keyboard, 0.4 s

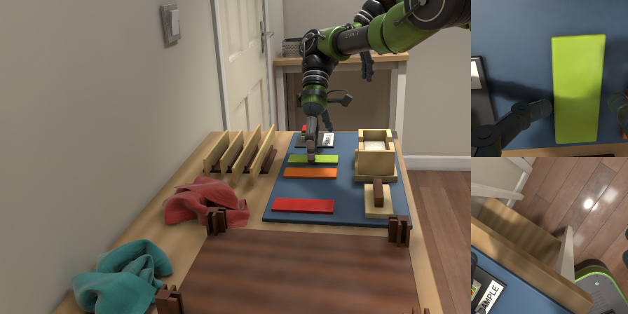R 300 290 1271, -20 97 13, 91 13 40, 126, tips 0 -75 146, 12 74 147, -12 74 147. L 163 392 988, 2 100 -4, -38 -3 -92, 100, tips 0 62 146, 12 -106 126, -12 -4 144. Base. Camera 427, -3 37 93, 100 9 0

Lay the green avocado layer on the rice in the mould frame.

L> a1 f4
